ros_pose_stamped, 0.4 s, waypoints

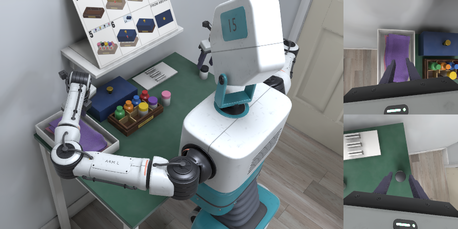R 498 -543 81, 23 -9 -97, -35 -94 0, 60. L 602 150 141, 30 -12 -95, 10 -98 15, 37. Base. Camera -263 754 1194, 41 -58 -70, -76 -64 8
right_pose: {position: {x: 0.4983, y: -0.5426, z: 0.0809}, orientation: {x: 0.976, y: -0.176, z: 0.124, w: 0.022}}
right_gripper: {position: 0.0595}
left_pose: {position: {x: 0.6024, y: 0.1501, z: 0.1414}, orientation: {x: 0.984, y: 0.061, z: 0.149, w: 0.069}}
left_gripper: {position: 0.0370}
base: {forward: 0.0000, left: 0.0000, turn_left: 0.000}

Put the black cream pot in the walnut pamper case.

right_pose: {position: {x: 0.5012, y: -0.5427, z: 0.0676}, orientation: {x: 0.976, y: -0.179, z: 0.125, w: 0.025}}
left_pose: {position: {x: 0.6023, y: 0.1500, z: 0.1414}, orientation: {x: 0.985, y: 0.061, z: 0.149, w: 0.069}}
